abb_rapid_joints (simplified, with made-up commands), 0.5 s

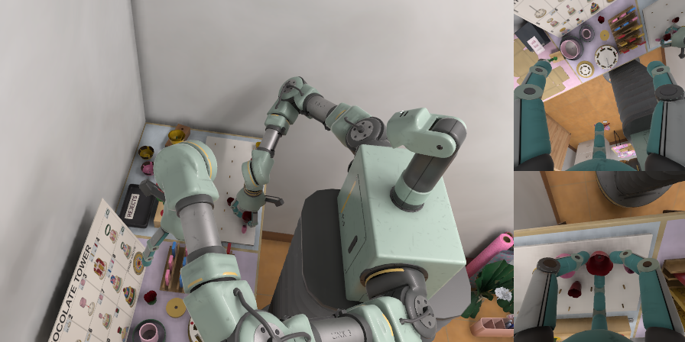R joints 47 60 -91 124 74 -86 45, 304 -284 42, 0 0 -100, 63 78 0, 35, tips 0 -25 147, 22 13 146, -22 13 146. L joints 123 26 -94 96 -100 120 -60, 446 99 519, 0 0 -100, 0 -100 0, 142, tips 0 82 147, 71 -41 147, -71 -41 147. Torso joints 498. Base. Camera 381 515 1291, -6 -62 -78, -99 -4 11
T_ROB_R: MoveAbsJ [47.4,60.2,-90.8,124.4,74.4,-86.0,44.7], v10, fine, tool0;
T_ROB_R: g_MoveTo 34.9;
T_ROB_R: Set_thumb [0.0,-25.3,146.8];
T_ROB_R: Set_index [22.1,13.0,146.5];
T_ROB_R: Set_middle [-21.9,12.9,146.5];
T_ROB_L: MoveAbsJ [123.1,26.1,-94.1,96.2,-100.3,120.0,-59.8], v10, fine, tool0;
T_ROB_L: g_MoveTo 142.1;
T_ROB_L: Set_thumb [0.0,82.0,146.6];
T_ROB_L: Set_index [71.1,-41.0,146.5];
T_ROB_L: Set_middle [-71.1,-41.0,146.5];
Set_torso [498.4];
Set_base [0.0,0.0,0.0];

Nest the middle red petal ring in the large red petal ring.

T_ROB_R: MoveAbsJ [49.2,61.2,-90.6,126.6,76.9,-88.0,46.0], v30, fine, tool0;
T_ROB_R: g_MoveTo 19.8;
T_ROB_R: Set_thumb [0.0,-21.4,145.5];
T_ROB_R: Set_index [17.8,9.9,144.7];
T_ROB_R: Set_middle [-17.4,10.4,145.0];
Set_base [0.0,0.1,0.0];
